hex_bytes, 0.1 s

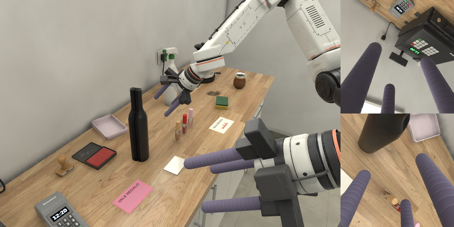R -14 454 814, -55 80 25, -76 -60 23, 72. L 55 287 280, -74 56 37, 4 59 -81, 63. Camera 680, 0 52 86, 100 0 0

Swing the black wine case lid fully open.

80B8027E180D81580F61080080080080080080074C
